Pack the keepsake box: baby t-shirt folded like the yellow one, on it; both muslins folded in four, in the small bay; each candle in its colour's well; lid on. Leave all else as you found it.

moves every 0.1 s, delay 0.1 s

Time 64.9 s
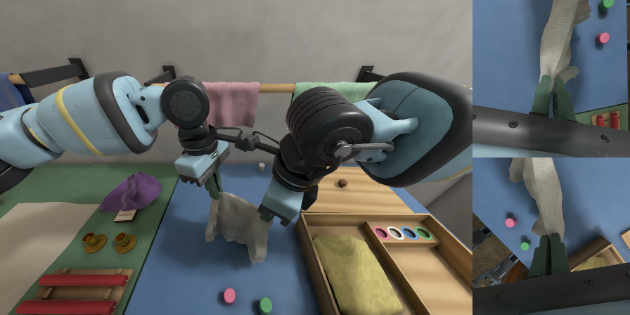C538 R514572299484598507538500592003e599527289 L486572311516599494462500407007e404529293 E500538

R510488510500481500500 L499488491500482500500
R508489510500482500500 L501489491500482500500
R507491509500483500500 L502490492499482500500
R506491510501483500500 L502490493499483500500
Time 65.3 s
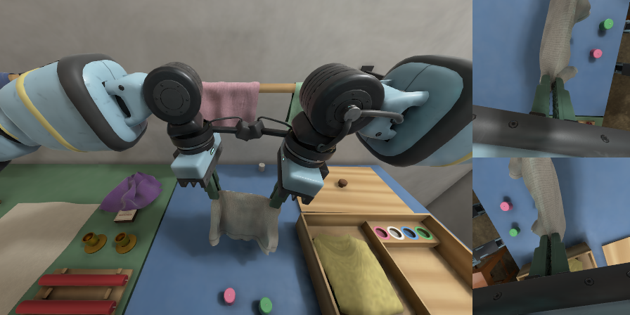C538 R517568303483598503515500599003e601527288 L486568308517599498485500401007e402526292 E500538

R506491509500483500500 L503491493500484500500
R506492509500484500500 L505492493500484499500
R505493510500485500500 L506493494500485499500
R505493510500486499500 L507493494500486500500
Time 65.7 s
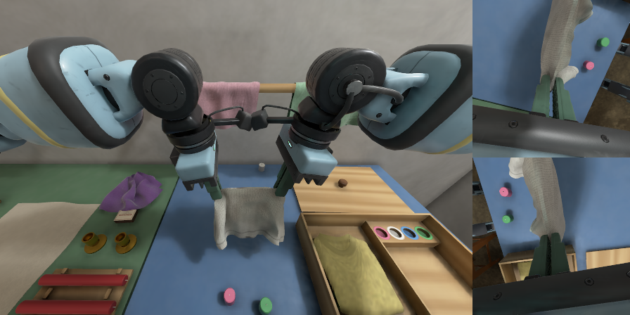C538 R520564308482598498488500599003e602528288 L488563304518598502512500401006e403521291 E500538

R504494510501486500500 L508494495500486500500e508487499
R504494509501486500500 L508494495500486500500
R503495509500487500500 L507495496500487500500
R502496509500488500500 L507496496500488500500
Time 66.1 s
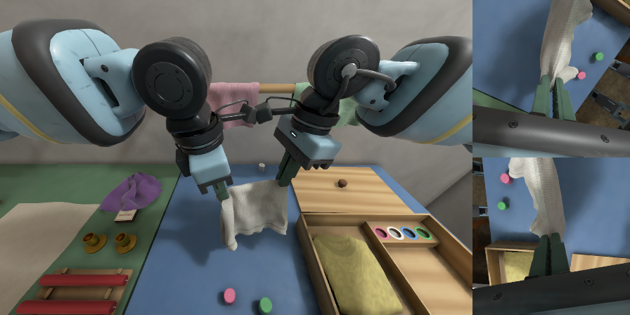C538 R522561312483598495468500595003e600529289 L492561302516598506532501405006e406517291 E500538

R502497508500489500500 L507497496500489500500
R502497507500490499500 L507497497500490500500
R502497507501491500500 L507497497500491500500
R501497507501492500500 L506497498500492499500
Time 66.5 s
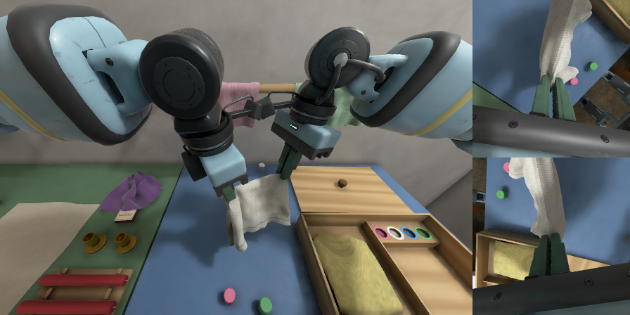C538 R523560315484598492454499589003e599529290 L495560301515599509546501411006e409514291 E500538

R501499504500495500500 L504498499500495499500
hold
hold
hold
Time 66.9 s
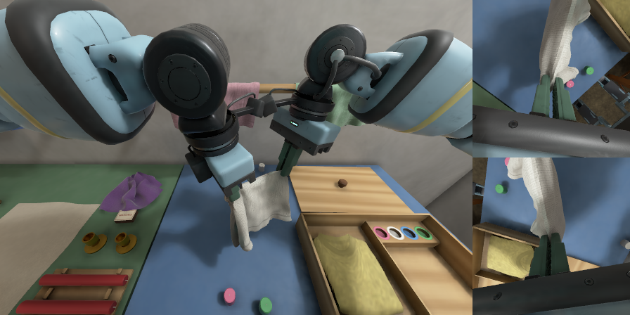C538 R523560316485598492450500586003e598529290 L496559301515598509550500413006e410513291 E500538

hold
hold
hold
hold
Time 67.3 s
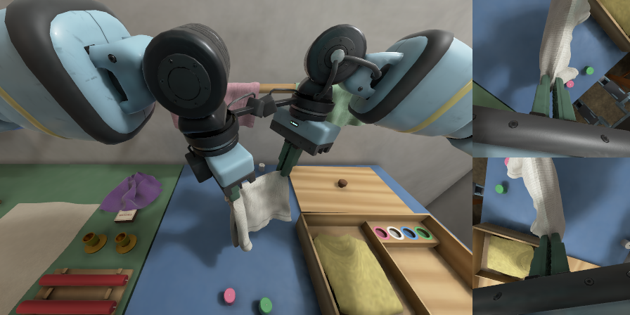C538 R523560316485598492450499586003e598529290 L496559301515598509550500413006e410514291 E500538

hold
hold
hold
R499496503504500502500 L499497503504500503500
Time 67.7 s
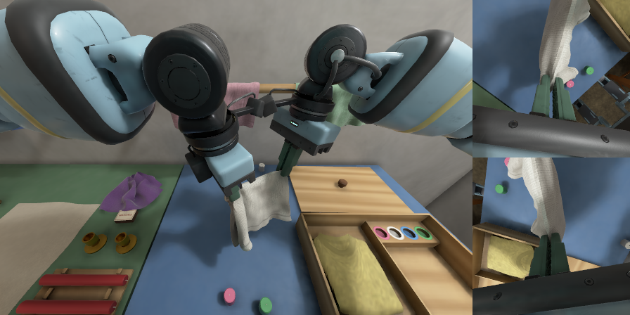C538 R523560316485598492450499586003e598529290 L496559301515598509550500413006e410514291 E500538

R499493507508500505500 L498493506508500505500
R499491509511500506500 L499490508511500506500
R498490510512500507500 L499490510512499507500e510481494
R498490510512500507500 L498491510512499507500
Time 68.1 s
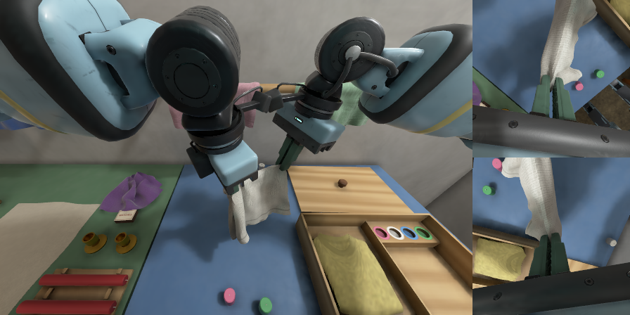C538 R522557319478597504450485586003e600529289 L495556303508597521549515414006e412510290 E500538

R499492508510500506500 L498492508510500506500
R499496505506500503500e506499496 L499495504
Re502496498 L499499501502500501500
hold
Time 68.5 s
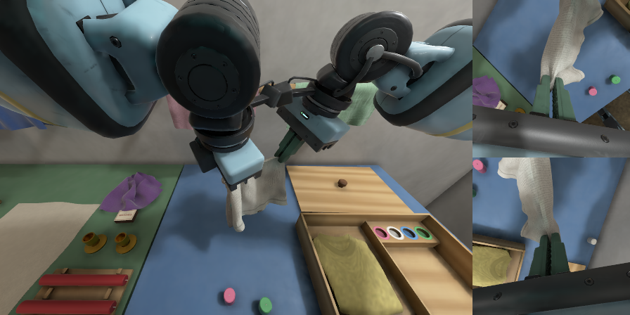C538 R521554322471595515452472583003e604528286 L494554306501595532548528417006e416504288 E500538

hold
hold
hold
hold
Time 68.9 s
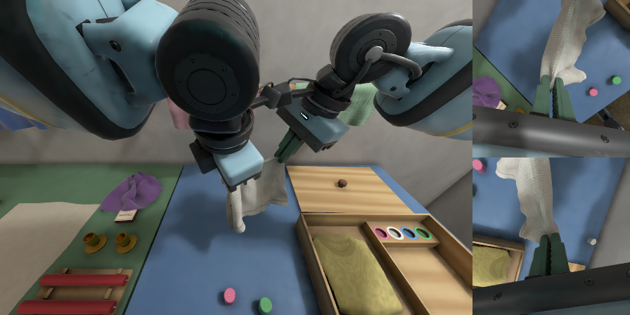C538 R521554322471595515452472583003e604528286 L494554306501594533548528417006e416504288 E500538

B500500493
B500500481
B500500466
B500500452
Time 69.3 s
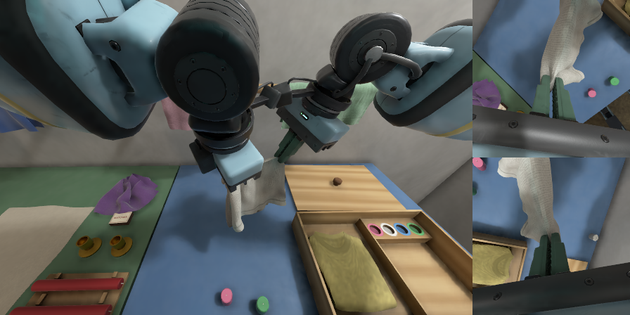C538 R522554322471595515452472583003e604528286 L494554306502595533548528417006e416504288 E500538

B500500441
B500500433
B500500428
B500500426
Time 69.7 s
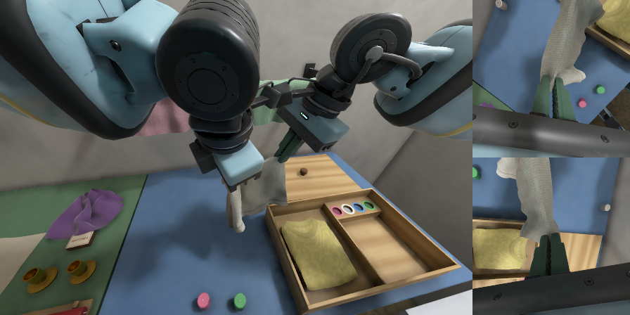C538 R522554322471595515452472583003e602528289 L494554306501595533548528417006e413504285 E500538

B500500428
L500499500500500500490 B500500433
B500500441
L500500500 B500500451
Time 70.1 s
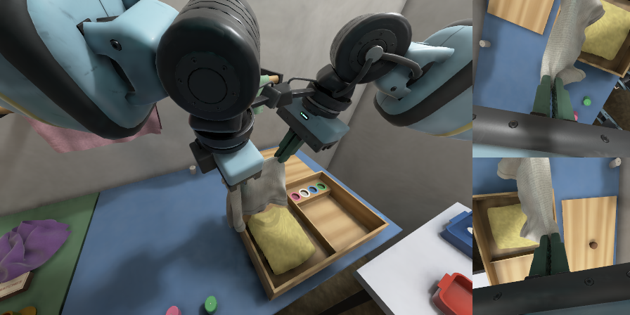C538 R522554322471595515452472583003e602528289 L494554306501595533548528417005e414504286 E500538

B500500464
B500500478
hold
hold
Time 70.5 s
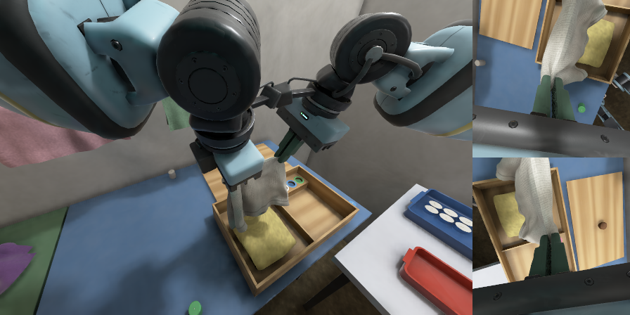C538 R521554322471595515452472583003e604528287 L494554306501595533549528417005e416504288 E500538

hold
hold
hold
hold
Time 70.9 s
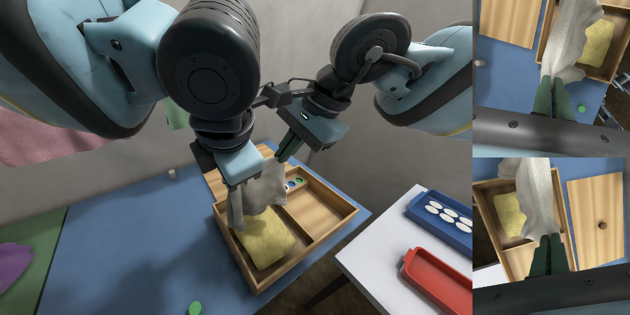C538 R522554322471595515452472583003e604528286 L494554306501595533548528417005e416504288 E500538

hold
hold
hold
hold
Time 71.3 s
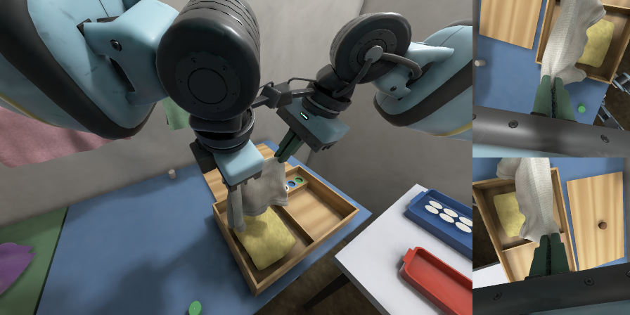C538 R522554322471595515452472583003e604528286 L494554306501595533549528417005e416504288 E500538

hold
hold
hold
hold
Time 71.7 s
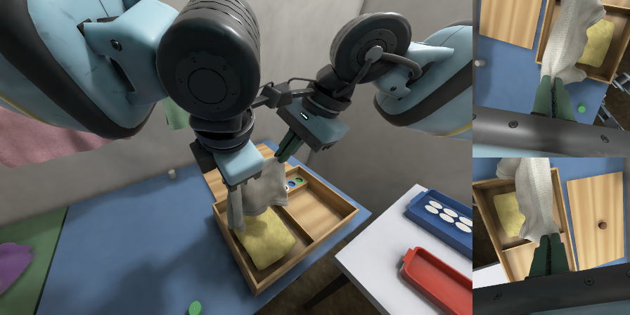C538 R522554322471595515452472583003e604528286 L494554306501595533549528417005e416504288 E500538

hold
hold
hold
R498500509501500501500 L498500509501500501500
R497501519503500501500 L496501519503500502500
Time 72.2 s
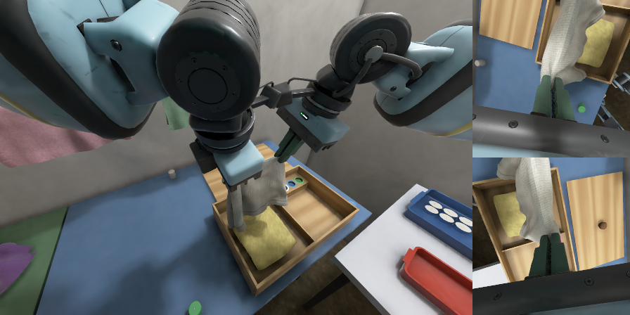C538 R521554322471595515452472583003e604529287 L494554307501594533548528417005e416504288 E500538

R496502526503500502500 L495502525503500502500
R495503527504500502500 L494503527504500502500
R493504528504500502500 L493504528504500502500
R492504528505500503500 L492504528505500503500
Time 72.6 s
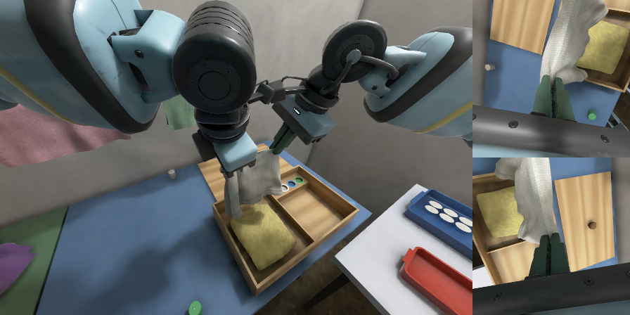C538 R520555332469593519452467582003e601530288 L492555316499593537548533419005e416506289 E500538

R490505529505500503500 L490505528505500503500
R489507529505500503500 L488507528505500503500
R485509530504500502500 L484509530504500502500
R482510531504500502500 L481510532504500502500
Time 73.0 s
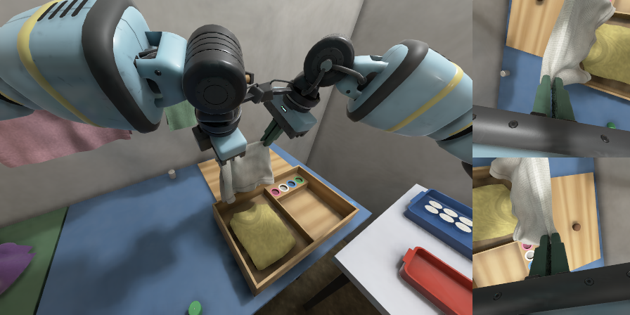C538 R515558346465590526454459579003e594533293 L488558330495590543546541421005e414510290 E500538

R481513531504500502500 L481513532503500502500
R484516529503500502500 L483516528503500502500e494510501
R489519520503501501500 L489519519503501502500e496509501
R495521510502501501500 L495520509e497509502
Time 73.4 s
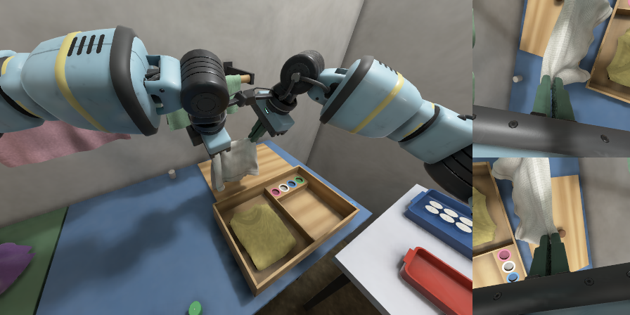C538 R508562357462588529454455577003e587535296 L481562341493588547545545423005e411513291 E500538

R499521501502500501500 L500521501502500501500
R503525496 L502525496
R506520490 L506520491
R509513486 L509513485
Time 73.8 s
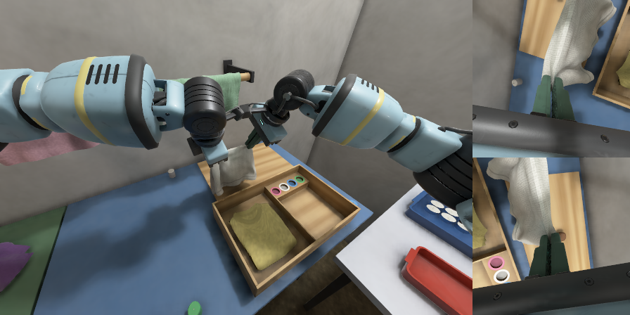C538 R507572358462587531455453576003e589541295 L480572342491587549544547424005e411517292 E500538

R512508479e522502491 L512508479
R515506475 L515506475
R515505476 L515505475e509495501
R513506478 L513506478
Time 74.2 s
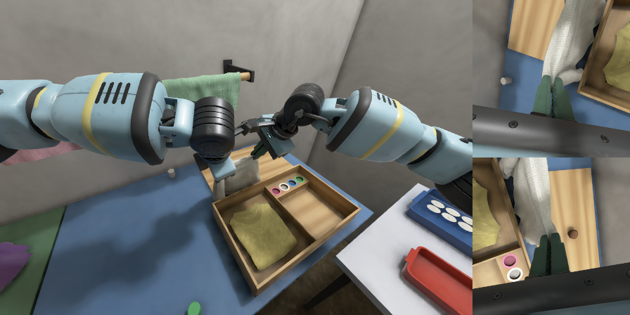C538 R513576349462587532455453576003e599542291 L485576333491587549544547424005e415516293 E500538

R511507481 L511507481
R510507483 L510508482
R509507484 L510507484
R508506485 L509506486
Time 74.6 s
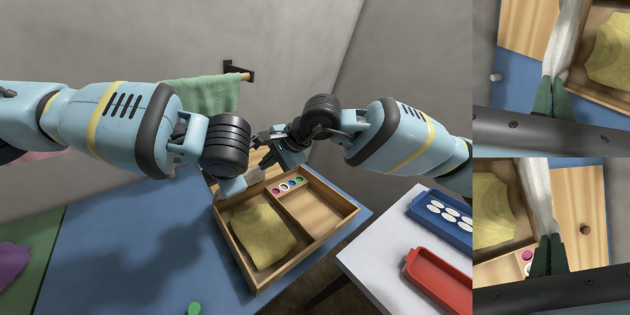C538 R517578342462587531455453576003e605544288 L490578325491587549544547424005e418517294 E500538

R507506487 L508505487
R506505489 L506505489
R504503494 L503503494
L501501498
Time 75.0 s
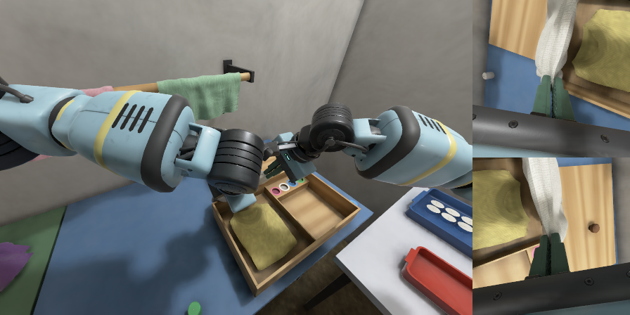C538 R520581335462587531455453576003e610545284 L493581319491587549544547424005e422517295 E500538

hold
hold
hold
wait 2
R502505496 L502505496
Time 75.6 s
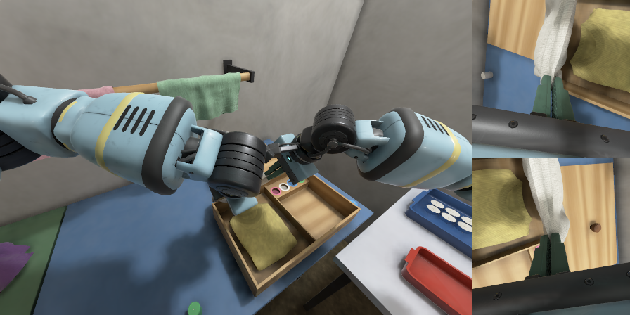C538 R520581335462587531455453576003e610545284 L493581319491587549544547424005e422517295 E500538

R505509491 L505509492
R507512489 L507512489
R508513488 L508513487e511502502
R509515486 L508515485
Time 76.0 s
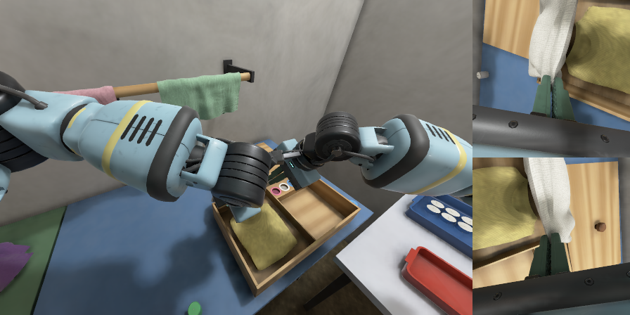C538 R522585332462587531455453576003e613548281 L495585316491587549544547424005e426519296 E500538

R510517484 L510516484500500499500
R510519482 L511519482
R511521480499500499500 L512520480499500500500
R513521480e514505485 L512521479499501500500
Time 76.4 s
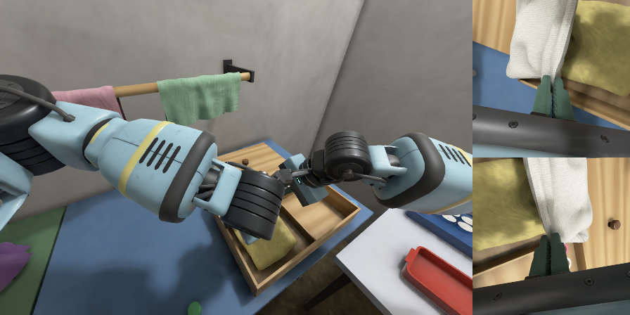C538 R527592324462587531455453576003e619551276 L500592308492587549545547424005e433523297 E500538

R513521479499500499500e515503484 L512521479499501499500
R512519479498500499500 L512519479497500498500
R511517480496500498500 L512516480496500498500
R511514481495500497500 L511513481496500498500
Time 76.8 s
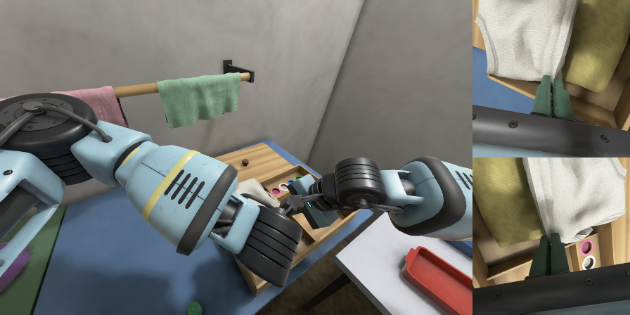C538 R532600316463588529455455577003e623553271 L504600300493588547545545423005e438527298 E500538

R511512482495500497500 L511512482495500498500
R509510484494500497500 L509510484494500497500
R508508486493500496500 L508508486493500496500e500506501
R506506489492500495500 L506507489492500495500
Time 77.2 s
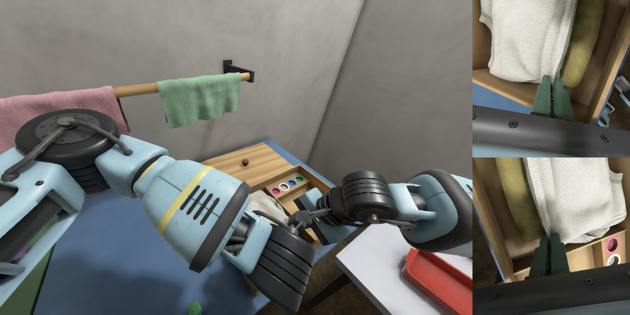C538 R536605309467591523453463580003e626554268 L509605293496591540547537420005e442532299 E500538

R505505491492500495500 L505506491492500495500
R504504492492500496500 L505505492492501495500
R504503494493500497500 L504503493493501496500
R503502496496500498500
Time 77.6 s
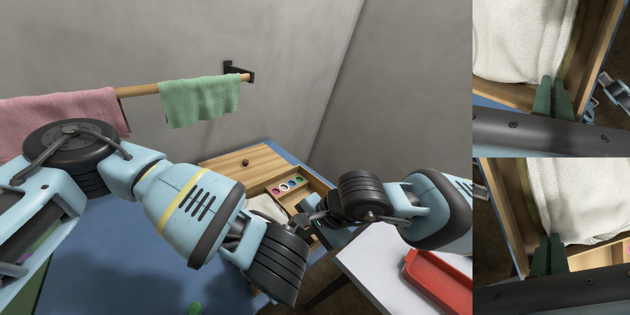C538 R539608304473596511451477584003e625554269 L512608288503596529549523416005e439536300 E500538

L501501499498500499500
hold
hold
hold
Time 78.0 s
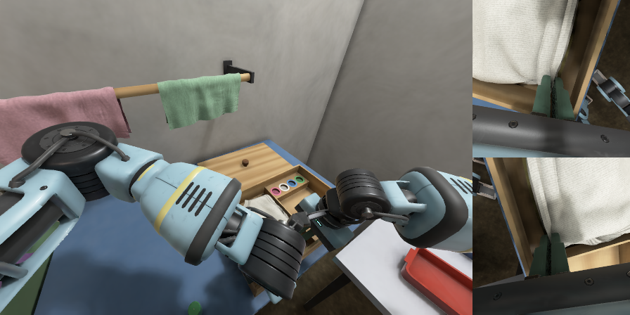C538 R539609304475596509451479584003e624554270 L512608288505596526549521416005e438537300 E500538

R500500500497500498509 L500502499497500498510
R500501500494500496519 L500502499493500496517
R500500500492500495500 L500501500492500495500
R499499500492500495500 L500499501492500495500
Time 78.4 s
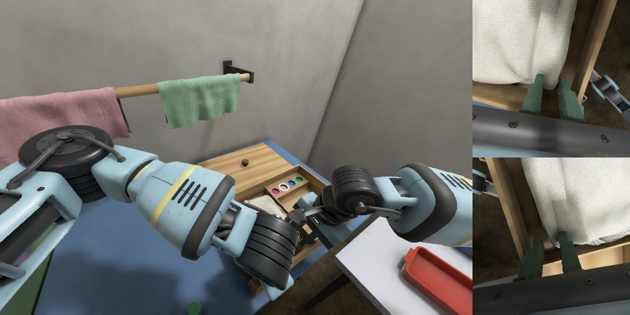C538 R539609304478598503450486585022e623553272 L512609287508598520550514414022e436538300 E500538

R500494499494500497500 L500495500494500497500
R501490498496500498500 L501490499496500498500
R501486499497500498500 L501486499497500498500
R500483500497500498500 L500484499497500498500
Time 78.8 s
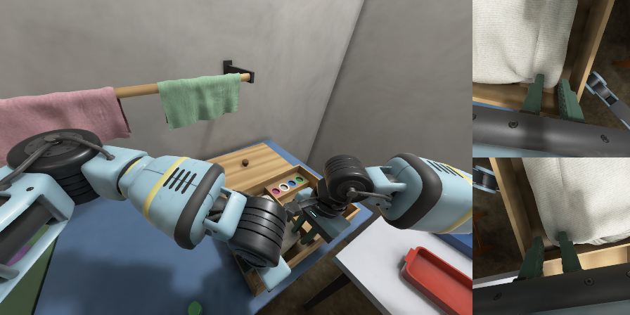C538 R539605303483598495449496586022e619551276 L512605287513598512550504414022e430539300 E500538

R500480500496500499500 L499481500497500497500
R500479502494500499500 L498479501496500497500
R500478506493500499500 L494478503496500496500
R500477511493500499500 L490477505496500494500
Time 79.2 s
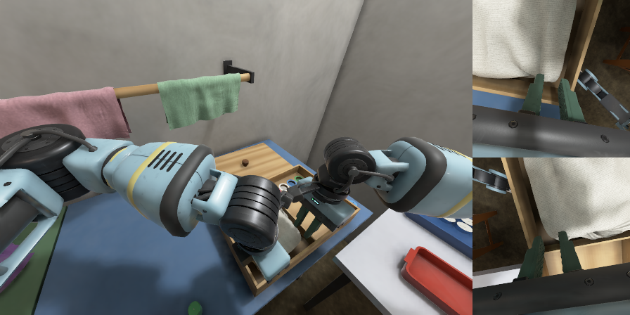C538 R540597304485598488449503586022e618549277 L512597287517598507550497414022e427537300 E500538

R500478514494500500500 L487478507496500494500
R500479516494500500500e489488510 L485480508497500495500e473494494
R501482517495500500500 L485482508497500496500
R500485515496500499500 L487485507498500496500
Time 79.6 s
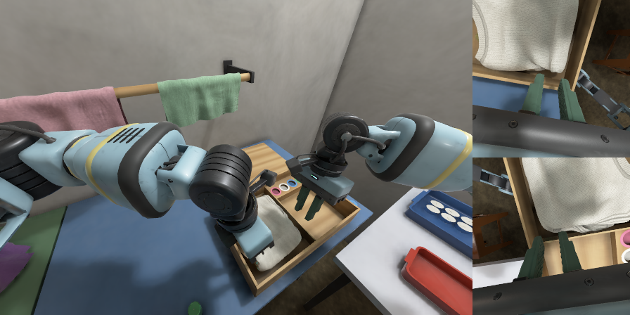C538 R540587311486597478450512585022e612543282 L505587291526597502550488414022e413535297 E500538

R500492509 L492492504
R500497503499500500500
R501500500
L501500500
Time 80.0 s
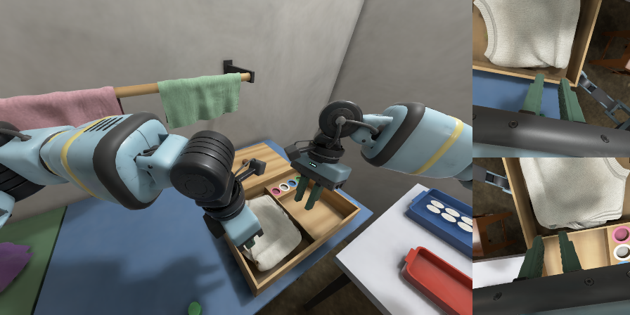C538 R540584313486596476450514585022e610542284 L503585292528596501550486414022e410535296 E500538

R499499501501500500503 L499498501500500501503
R496490505504500500500 L495490504501499503500
R492480509507500501504 L490480508503499505504
R488472512509501501500 L485472512505500507500
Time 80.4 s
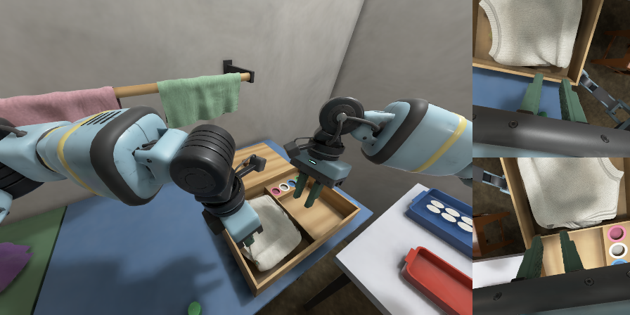C538 R539582315486597480450511586028e610541284 L502582293525597502551489415029e410533296 E500538

R486467515510501501505 L483467514506500509504
R484463518511500501500 L481463516507499510500
R484462519512500501504 L481462516507499510504e501468491
R484463517512501501500 L481463516507500510500
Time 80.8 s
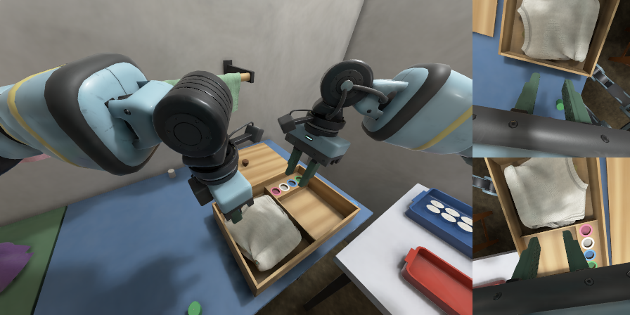C538 R532567322484599495450497587037e606534286 L494567299512599512552504414037e410523294 E500538

R486465516512501501503e488479503 L482465514507500510503
R487470514510500501500e489481502 L484470512506499508500
R490476512508500501500e490485502 L487476510505499507500
R494486507505500501500 L493486507
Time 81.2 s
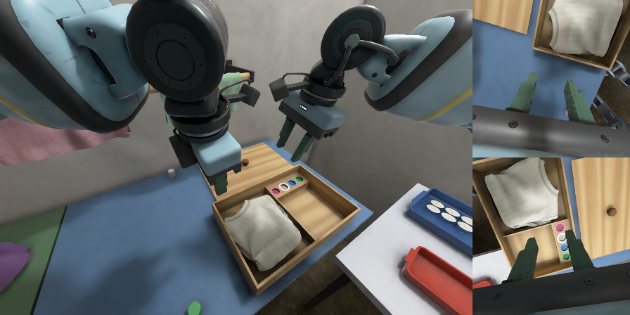C538 R526552329483598512451481585040e599524288 L486552306498598521551519416040e410510289 E500538

hold
hold
hold
R506501502500497500500 L502505503499504500500
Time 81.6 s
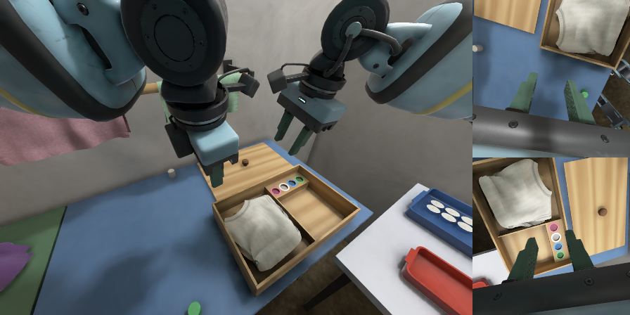C538 R526551329482597514451479585040e599524288 L486551306497598522550520416040e411509289 E500538

R512502505500494500497 L505509506499508500500
R516504506499492500500 L508511508498509500500
R516504506499491499500 L509511508498510499497
R517504506499491499500 L509513508497511499500
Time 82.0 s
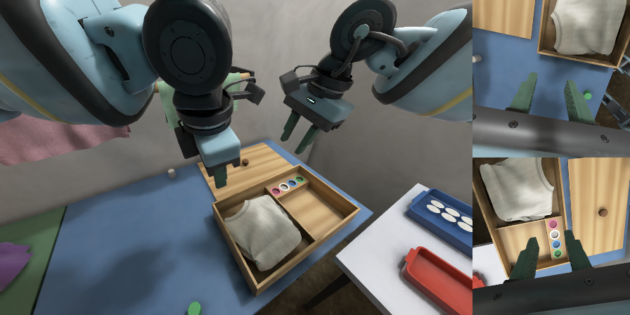C538 R531552332481598511442480579037e602526287 L489555309500598519539518410038e412513291 E500538

R518504506499490499497 L509513508497512500500
R518505506499489500500 L510514509497512500500
R519506507499489500500 L511515510497513499500
R519507507499489499500 L511516510497514499500
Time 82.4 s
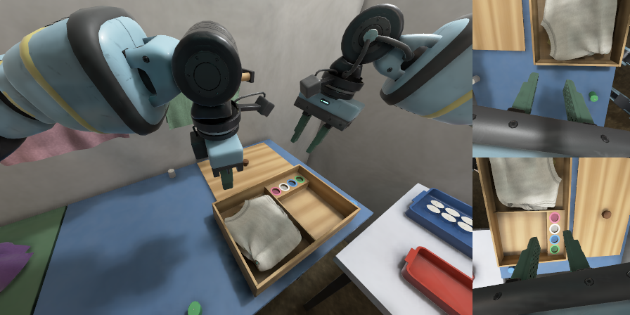C538 R538554334480598507432481571034e605528286 L492560312504599515524514404037e414517293 E500538

R519506506499488499497 L511516510497514499497
R519507506499487499500 L512517511497515499500
R518508506499487500500 L513518511497516499500e510512505
R517509506500486500500 L514518511497516500500
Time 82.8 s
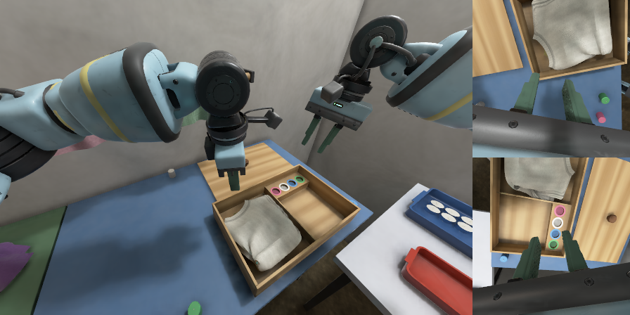C538 R546556337480598501420483557031e607530285 L497567317508599509502509400034e417524296 E500538

R517509504500484500500e505503497 L514518510498516501500
R517510504501483500500 L515519511500517501500
R516513504502483500500 L515520512501517501500
R516515504502482500500 L516521512501518502500
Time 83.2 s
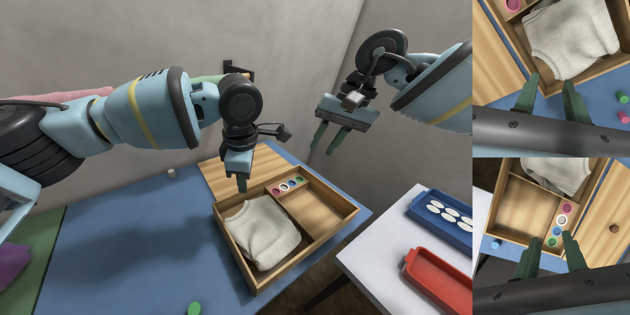C538 R554561339480598497408483536031e609533284 L504575322508600505478506403034e424529298 E500538

R516514504502482501500 L517520512501518502500
R515515503502482501500 L517521512501518502500
R514515503502482500500 L517521512501518501500
R513515503501481500500 L516520511501518501500
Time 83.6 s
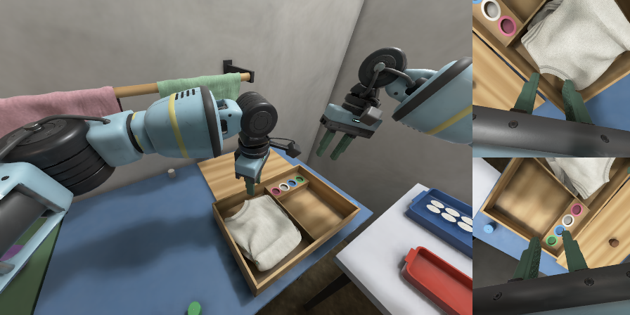C538 R561568341480598494402481506031e612538282 L512586327507600503449506414034e435536300 E500538

R512515503501481501500 L514520511501518502500
R510514502502482501500 L513520510501518502500
R508513502502483500500 L513519508501517502500
R506511502502484500500 L511519506501516502500
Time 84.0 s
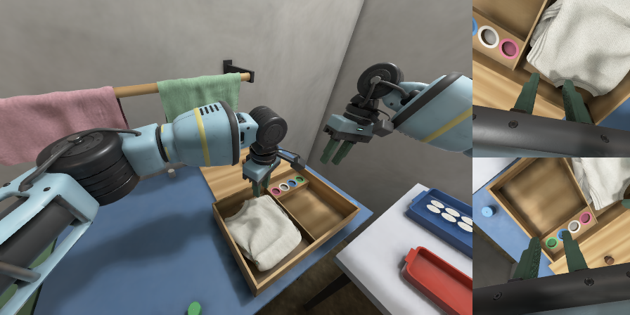C538 R565573341481598491404480482031e612540282 L517593331505600502430505428034e442539300 E500538

R504510502502486501500 L509518506500514502500
R503508502501490501500 L508518505499510502500
R503507501501492500500 L507517504499508502500e515506497
R502507501501493500500 L506516503499507502500e514504497
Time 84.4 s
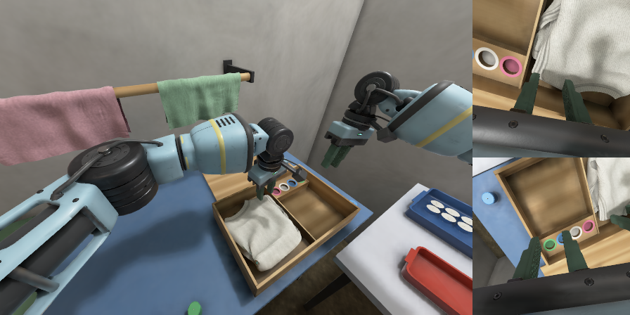C538 R567577342482598489409479464031e612542282 L521601333502600501418503443034e449544299 E500538

R501506501502494501500 L504514503499506502500
R500504500501495501500 L502514501500504501500
R500502500501496500500 L500512501500502501500
R500502500501497500500 L500511500
